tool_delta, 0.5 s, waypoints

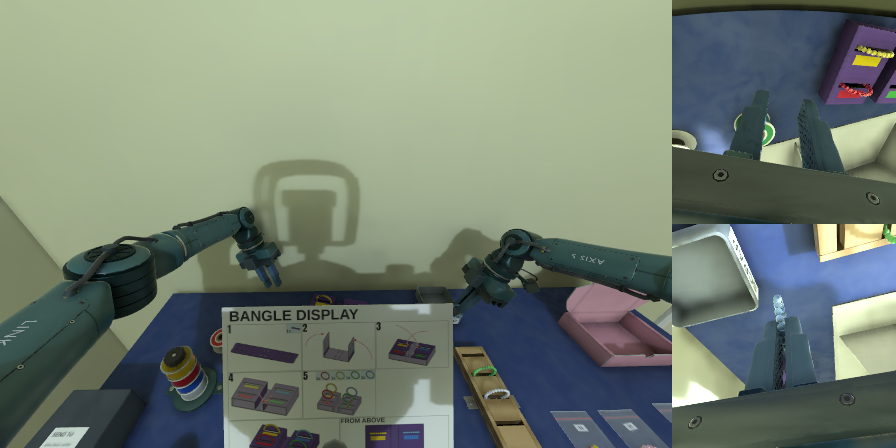R 321 476 387, -37 93 -1, 0 -1 -100, 5. L -188 489 482, 33 93 -16, 91 -35 -20, 26. Base. Camera 601, 0 51 86, 100 0 0

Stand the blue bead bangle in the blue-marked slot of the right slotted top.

R335439572507500514495 L500500499 B500500500
